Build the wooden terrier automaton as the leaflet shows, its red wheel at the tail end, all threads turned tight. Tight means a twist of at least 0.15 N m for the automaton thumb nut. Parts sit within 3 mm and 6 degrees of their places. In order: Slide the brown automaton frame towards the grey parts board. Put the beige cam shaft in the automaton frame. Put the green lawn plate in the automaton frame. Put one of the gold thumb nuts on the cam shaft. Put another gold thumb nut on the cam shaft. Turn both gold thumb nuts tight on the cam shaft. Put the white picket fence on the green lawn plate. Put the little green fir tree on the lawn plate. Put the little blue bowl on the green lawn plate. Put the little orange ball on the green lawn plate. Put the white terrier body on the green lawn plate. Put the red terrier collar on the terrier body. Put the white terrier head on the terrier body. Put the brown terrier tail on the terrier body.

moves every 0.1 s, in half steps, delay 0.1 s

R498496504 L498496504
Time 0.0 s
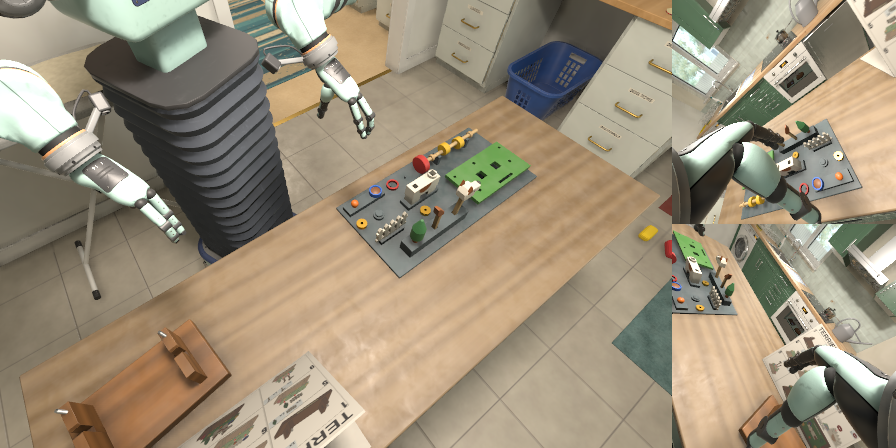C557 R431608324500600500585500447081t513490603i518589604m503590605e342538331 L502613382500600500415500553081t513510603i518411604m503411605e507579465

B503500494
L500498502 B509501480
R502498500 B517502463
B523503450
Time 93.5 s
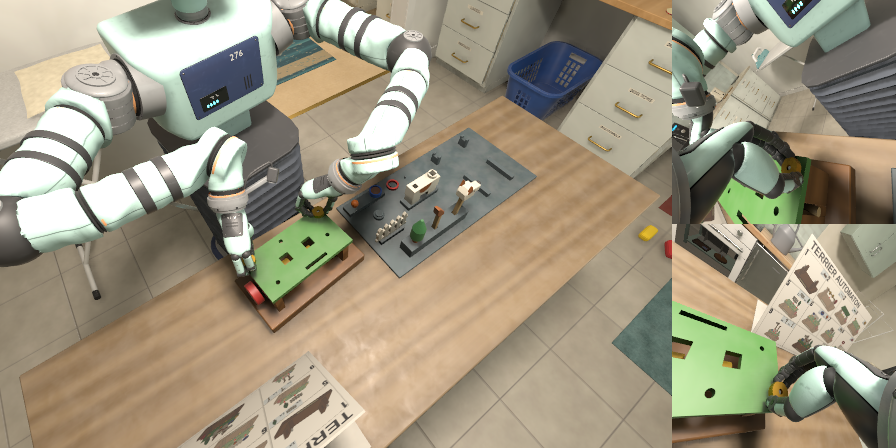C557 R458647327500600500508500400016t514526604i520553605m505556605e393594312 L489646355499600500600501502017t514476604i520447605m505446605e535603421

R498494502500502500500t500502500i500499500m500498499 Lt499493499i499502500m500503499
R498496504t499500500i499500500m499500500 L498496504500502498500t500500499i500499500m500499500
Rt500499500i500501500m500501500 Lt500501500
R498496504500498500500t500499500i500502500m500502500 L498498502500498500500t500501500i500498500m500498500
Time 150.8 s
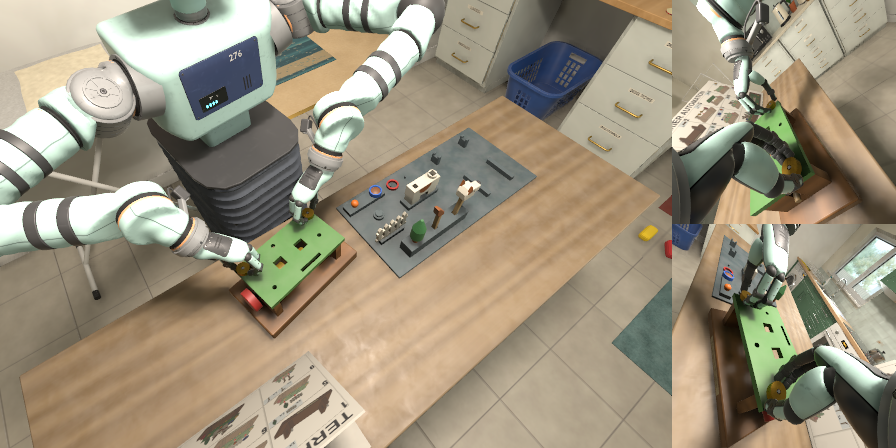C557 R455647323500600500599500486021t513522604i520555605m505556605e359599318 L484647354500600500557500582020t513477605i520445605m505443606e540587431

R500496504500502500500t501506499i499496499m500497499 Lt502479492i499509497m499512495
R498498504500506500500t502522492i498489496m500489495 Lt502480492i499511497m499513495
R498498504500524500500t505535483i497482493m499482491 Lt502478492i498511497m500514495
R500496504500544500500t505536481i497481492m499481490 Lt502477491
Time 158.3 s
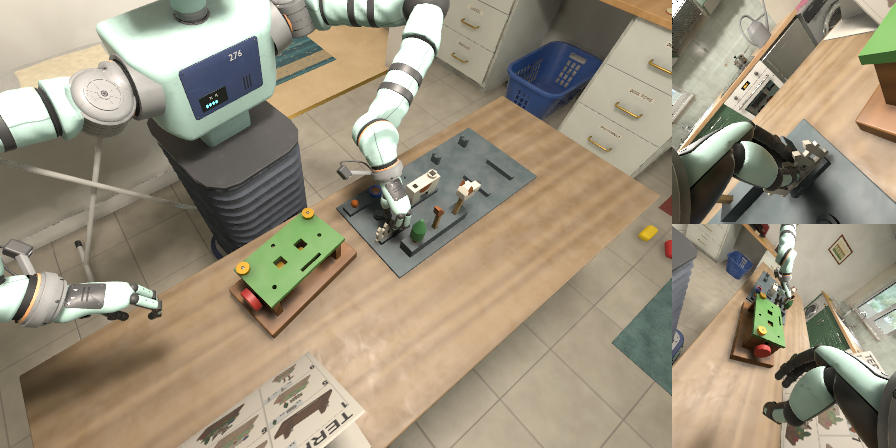C557 R423629295500600500598500520030t512518604i520560605m505560605e343580332 L530662357501600500441500581005t513471605i520454606m506453605e544586438

Lt501487496i499502498m499506498
Lt501487496i499504498
Li499505498m500506497
Lt501489496
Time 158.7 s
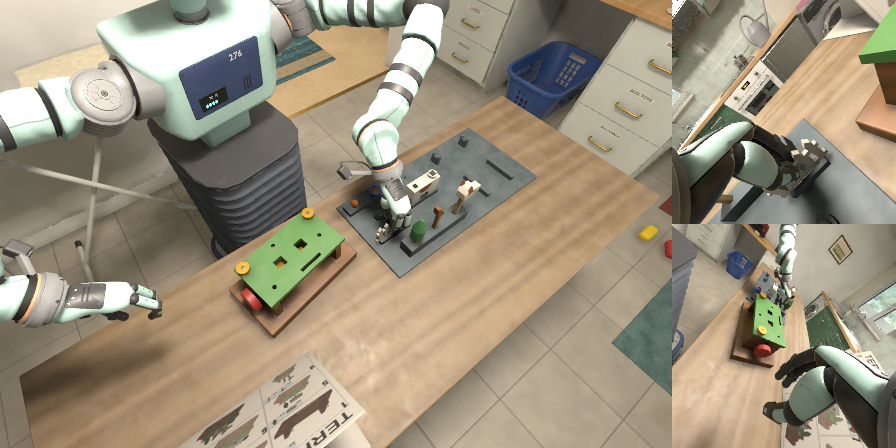C557 R423629295500600500598500520030t512518604i520560605m505560605e343580332 L530663357501600500441500581002t513468604i520453605m505454606e544586438

L500494502
L500480502
L498462502500498500500
L487444495498496500500
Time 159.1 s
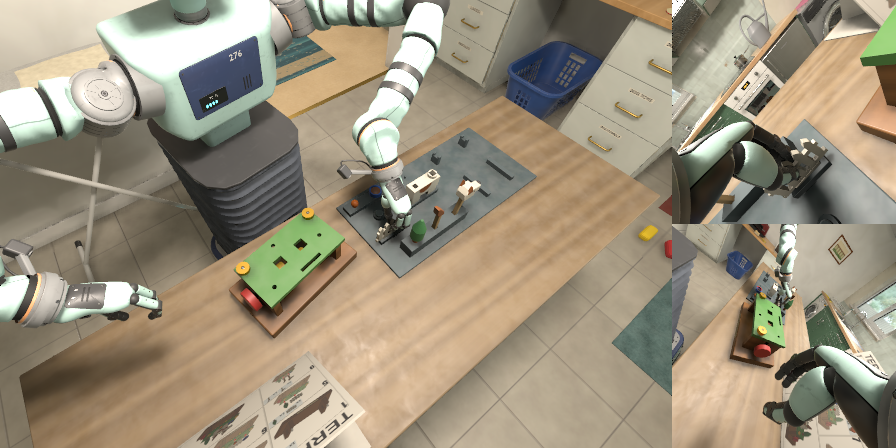C557 R423629295500600500598500520030t512518604i520560605m505560605e343580332 L530660357501600500441500581002t513468604i520453605m506454606e543584439

L475432486498494500500e483456488
L459428476500494500500e469452469
L444432465500492498500
L436440458500492498500
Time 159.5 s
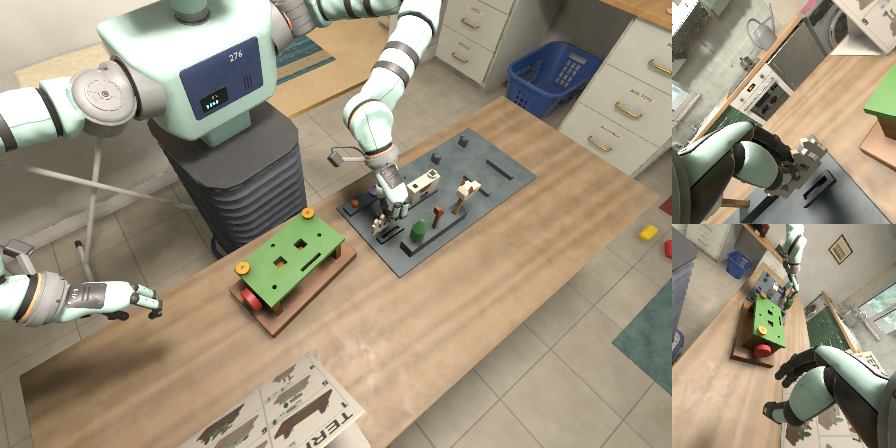C557 R423629295500600500598500520030t512518604i520560605m505560605e343580332 L523646352501600499437501578002t513468604i520453605m506454606e537574433

L431450456500494500500
L429454455498494500500
R500496504 L427458455498492500500
L425464453500492498500
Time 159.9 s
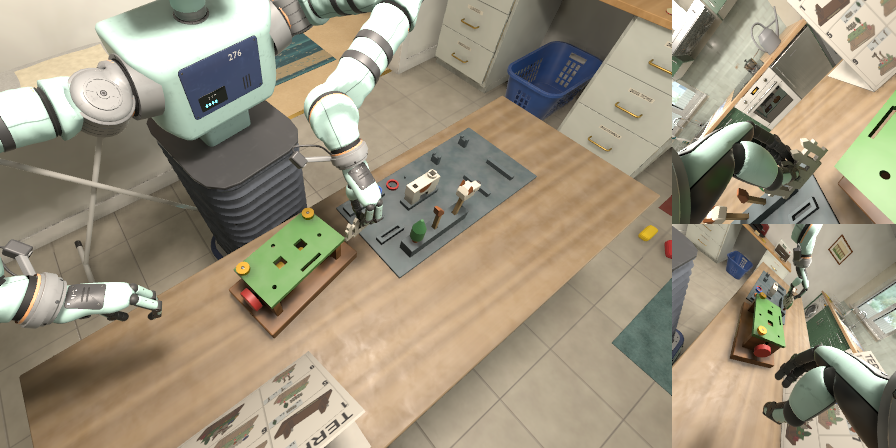C557 R423629295500600500598500520030t512518604i520560605m505560605e343580332 L507635341501600499433502574002t513468604i520453605m506454606e525568420

L423472453498492498500
L425492453498492500500
L431510456498494500500t500490496m499507496
L457528474498496498500
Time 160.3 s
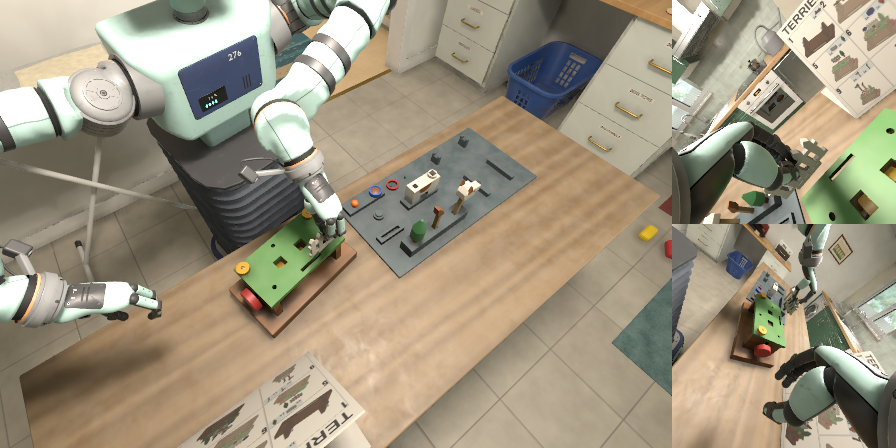C557 R423629295500600500598500520030t512518604i520560605m505560605e343580332 L491632330502600499429502570002t513468604i520453605m506454606e509568408

L485536491498498498500
L498522502
L500504504
L500498504
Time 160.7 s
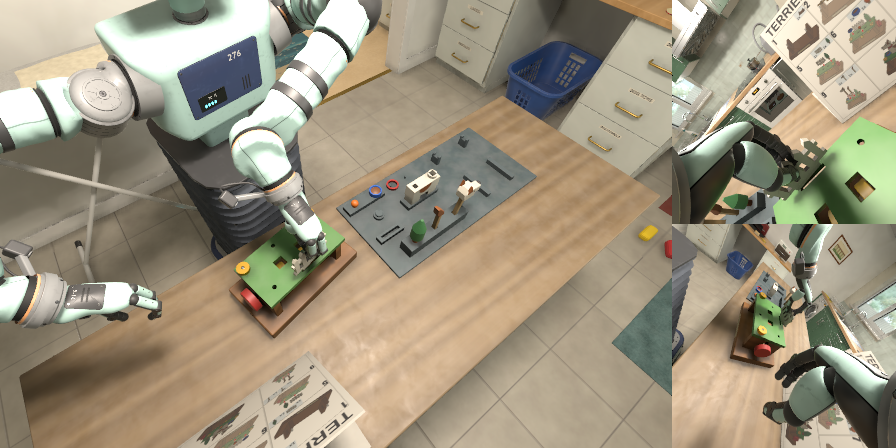C557 R423629295500600500598500520030t512518604i520560605m505560605e343580332 L487638327503600499427503569002t513468604i520453605m505455605e507571405

hold
hold
L500498502500504502500
L500498502500508504500
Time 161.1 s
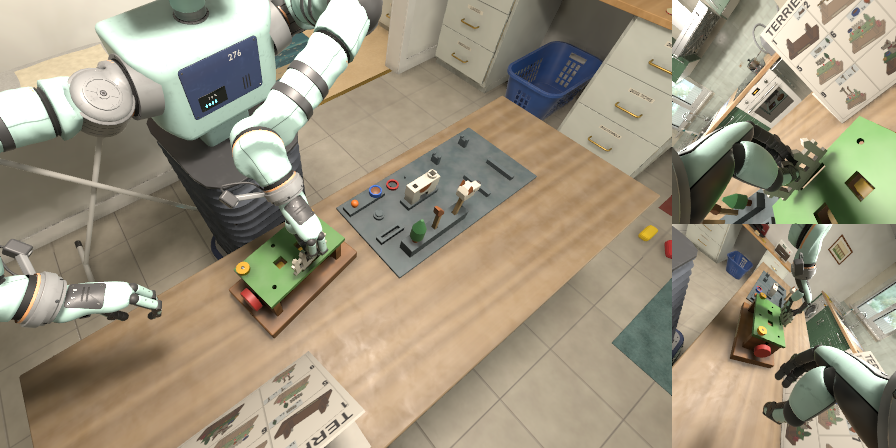C557 R423629295500600500598500520030t512518604i520560605m505560605e343580332 L487638327503600499428503569002t513468604i520453605m505455605e507571405

L502498504500510504500
L502500504500508504500
hold
L498496504500502502500
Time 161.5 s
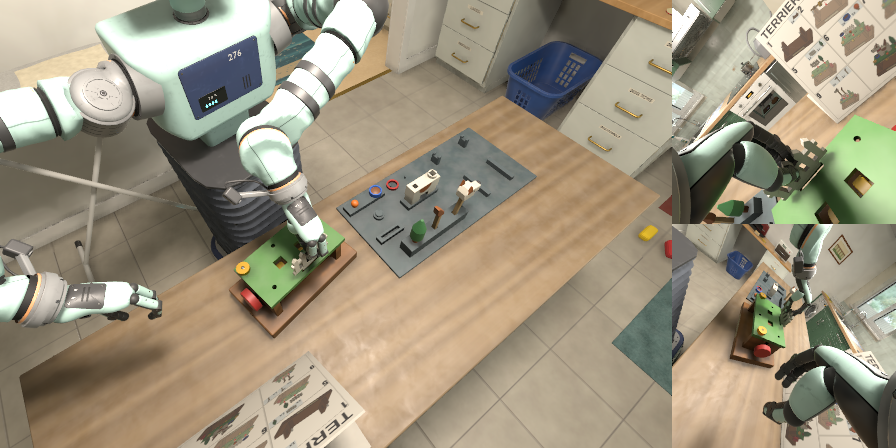C557 R423629295500600500598500520030t512518604i520560605m505560605e343580332 L487639327500600499432501573002t513468604i520453605m505455605e510573406

L498496504t499490497m500506497
hold
hold
L500498502
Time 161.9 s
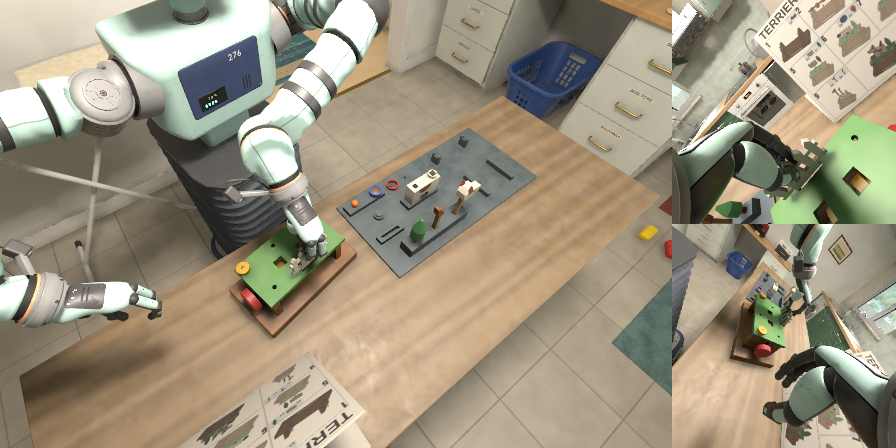C557 R423629295500600500598500520030t512518604i520560605m505560605e343580332 L487639327499600499433500574002t513469604i520453605m506455605e510573406

L500500502498502498500
L500502504
L500506504
L500506504
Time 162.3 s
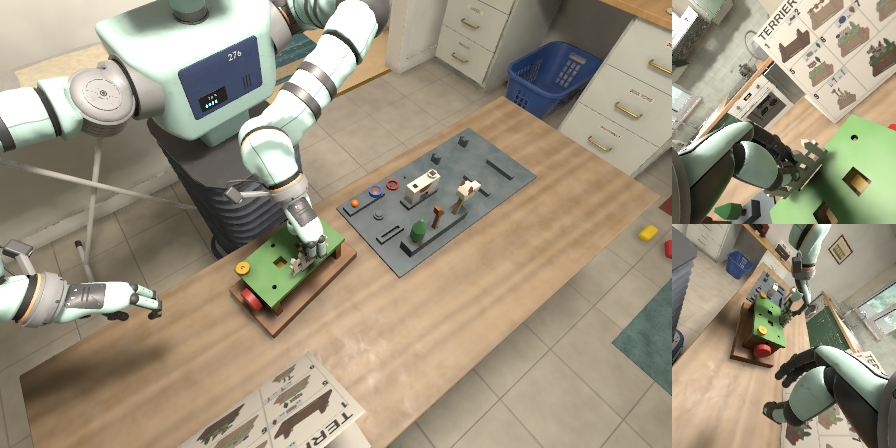C557 R423629295500600500598500520030t512518604i520560605m505560605e343580332 L487639327500600499433501575002t513469604i520454605m506455605e510573406

L500506504
L500506502
L498506502
hold
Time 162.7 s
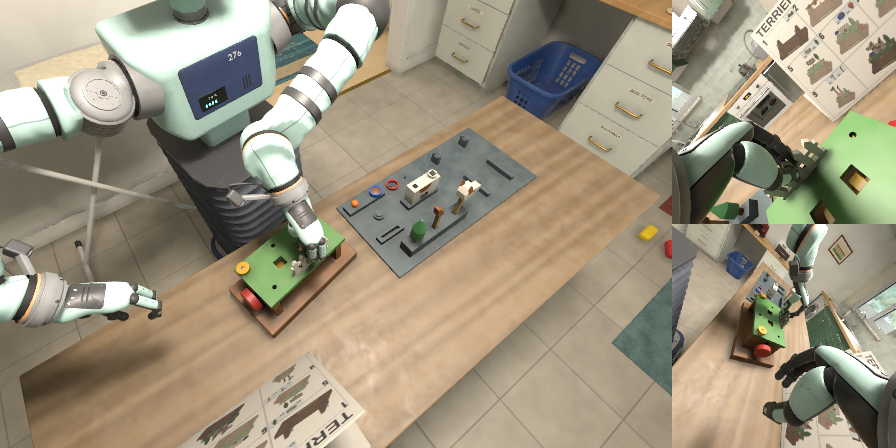C557 R423629295500600500598500520030t512518604i520560605m505560605e343580332 L487642327500600499433501574002t513469604i520453605m506455605e510574405

hold
Lt499492498i499504499m499504499
Lt500497499i500501499m500501499
Lt500501500i500499500m500499500
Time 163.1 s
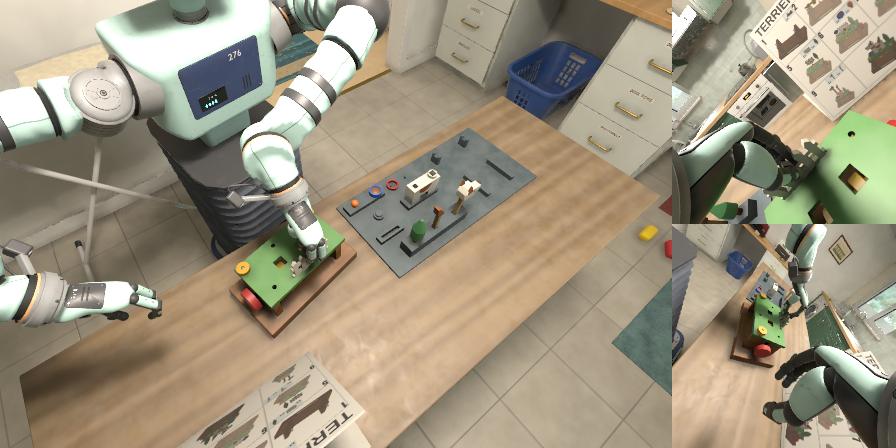C557 R423629295500600500598500520030t512518604i520560605m505560605e343580332 L487642327500600499433501574003t513469605i520453605m505454605e510574405

Li500499500
Lt500502500i500498500m500498500
L500494504t500502500i500497500m500498500
L500478504t500506500i500494500m500493500
L502458504t500511500i500489500m500488500
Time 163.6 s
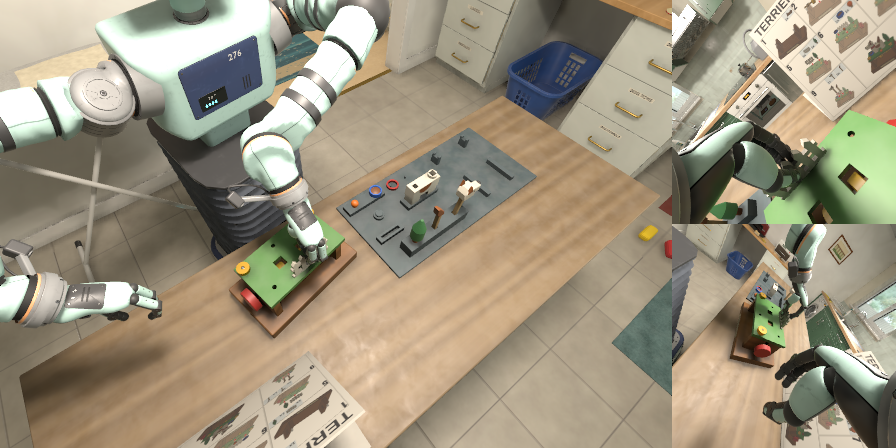C557 R423629295500600500598500520030t512518604i520560605m505560605e343580332 L487641327500600499433501574008t513472605i520450605m506452605e510573406

L511438507t500515500i500485500m500484500
L525428514i500487500m500486500
L553452525502502500500
L580482532e550490543
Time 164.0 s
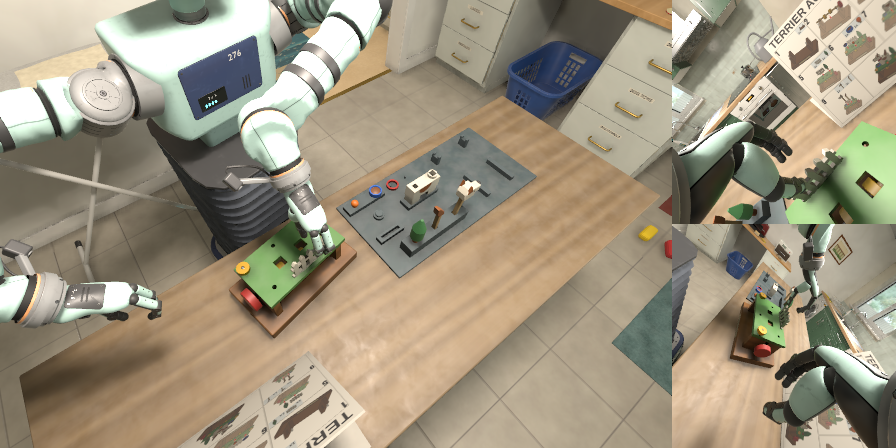C557 R423629295500600500598500520030t512518604i520560605m505560605e343580332 L491629329500600498434501575038t513486605i520435605m506435605e515567412

L592500537500502500500t500502500m500499500e561504548
L592508537500502500500e563516550
L590512537502502500500e555518547
L590512537502502500500
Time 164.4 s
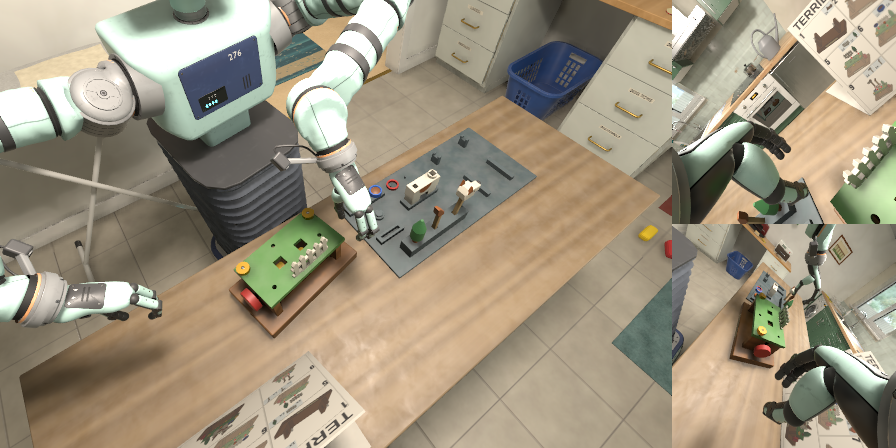C557 R423629295500600500598500520030t512518604i520560605m505560605e343580332 L511630337500600499435501576042t512488605i520434605m506433605e528569423

L590510537500502500500
L590512537500504500500
L588520538
L582526534502502498500
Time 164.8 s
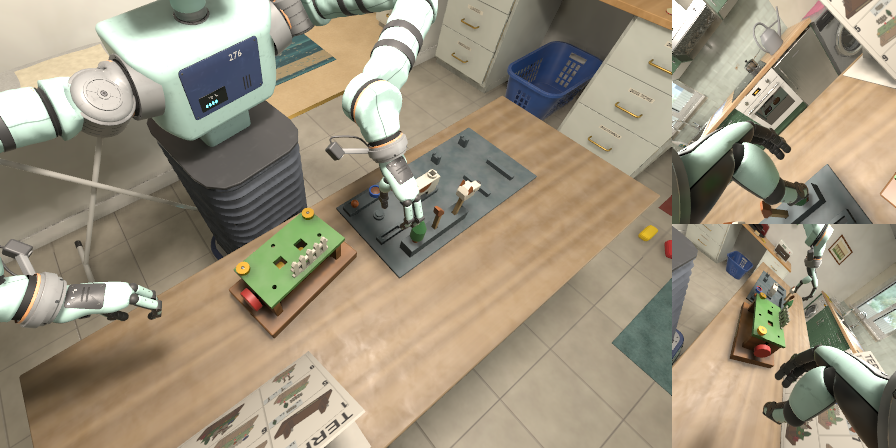C557 R423629295500600500598500520030t512518604i520560605m505560605e343580332 L531633344500600499437500578042t512488605i520434605m506433605e539575435

L557532525
L530534515
L511520507
L502504504
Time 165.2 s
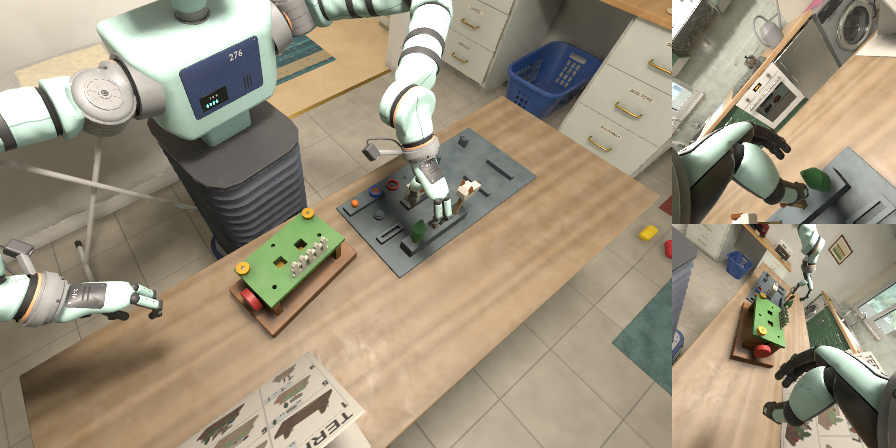C557 R423629295500600500598500520030t512518604i520560605m505560605e343580332 L542640349500600500437500578042t512488605i520434605m506433605e542579439

hold
hold
L500518504
L500540502
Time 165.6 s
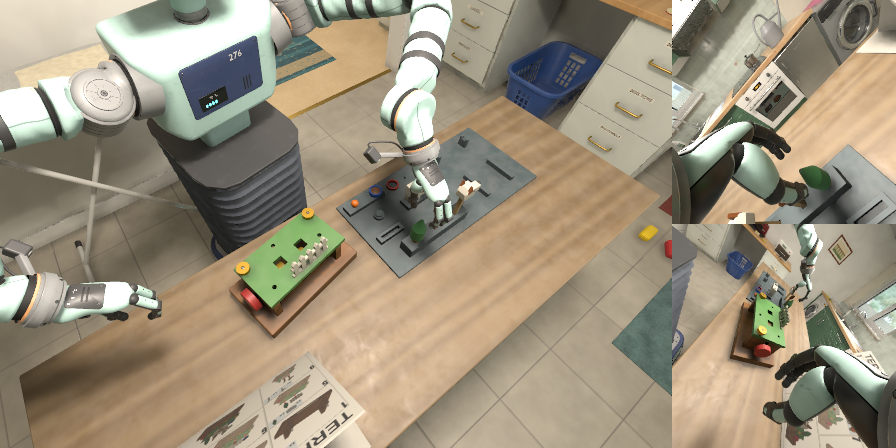C557 R423629295500600500598500520030t512518604i520560605m505560605e343580332 L542641349501600500437500578042t512488605i520434605m506433605e542580439

L498550502498502502500
L498550502e503528492
L498538502e499516490
L500528504e499514492
